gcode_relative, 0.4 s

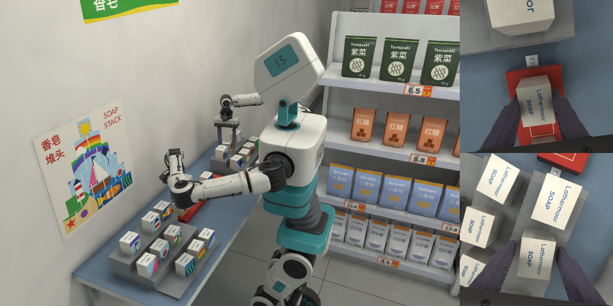R 504 -374 129, 0 0 -100, 98 19 0, 66. L 506 141 67, 0 0 -100, 100 -2 0, 46. Base. Camera -263 1269 1059, 37 -80 -48, -91 -41 -2

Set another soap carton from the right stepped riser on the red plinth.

T1 G91 G1 X0.0 Y-0.1 Z-0.5 A-0.5 B0.1 C0.0 S39.5
T2 G91 G1 X0.3 Y-0.2 Z-1.0 A0.0 B0.0 C0.0 S65.5
